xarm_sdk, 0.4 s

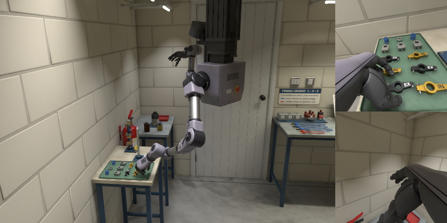R 579 -121 690, 45 50 -74, 89 -24 38, 96, tips 15 -12 123, 26 105 124, 5 106 125, -16 106 122, -40 102 103. L 284 452 34, 31 -28 -91, -53 -85 8, 32, tips 15 -15 124, 23 -79 125, 5 -43 74, -11 -40 67, -27 -38 60. Base. Camera -1016 1383 912, 71 -64 -28, -67 -74 -2
right.set_servo_cartesian([578.6, -121.2, 690.5, 152.7, -33.7, 90.6])
right.set_gripper_position(850)
right.move_thumb(15.0, -12.0, 123.1)
right.move_index(25.9, 105.4, 124.4)
right.move_middle(5.0, 106.3, 125.3)
right.move_ring(-16.1, 106.2, 121.7)
right.move_little(-39.7, 102.0, 103.2)
left.set_servo_cartesian([283.7, 451.5, 33.8, 174.8, -23.9, -29.8])
left.set_gripper_position(281)
left.move_thumb(15.3, -14.5, 124.3)
left.move_index(23.4, -79.0, 125.3)
left.move_middle(5.0, -43.5, 74.4)
left.move_ring(-11.3, -40.1, 66.5)
left.move_little(-27.0, -37.6, 59.9)
base.move(0.0, 0.0, 0.0)

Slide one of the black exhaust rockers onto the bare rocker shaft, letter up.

right.set_servo_cartesian([578.8, -121.6, 690.7, 152.7, -33.7, 90.7])
left.set_servo_cartesian([288.3, 446.2, 19.0, 174.8, -24.0, -29.8])
left.set_gripper_position(95)
left.move_thumb(15.3, -29.5, 124.3)
left.move_index(22.0, -63.7, 125.3)
left.move_middle(5.0, -43.2, 74.7)
left.move_ring(-11.3, -40.4, 66.5)
left.move_little(-27.0, -37.6, 59.6)
base.move(0.2, 0.2, 0.0)
